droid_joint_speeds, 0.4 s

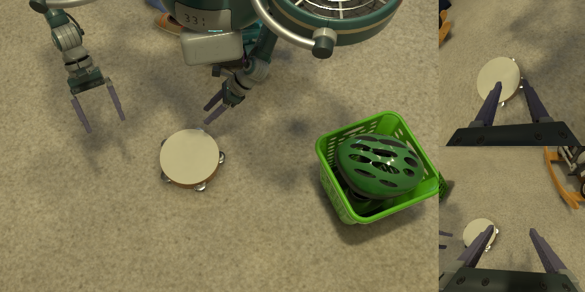R joints 74 94 -107 131 -123 26 15, 309 -243 348, 53 36 -77, 57 -82 0, 80. L joints -43 -10 -13 101 -148 39 -101, 135 -25 149, 37 -57 -73, -93 -27 -25, 45. Torso joints 16. Camera 726 217 1344, -38 -14 -92, -23 97 -5

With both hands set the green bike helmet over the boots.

[-0.01, 0.00, -0.01, 0.00, -0.04, -0.01, 0.03, 0.00, 0.67, 0.03, -0.44, -1.11, 0.02, -0.67, 0.19, 0.44, 0.002]
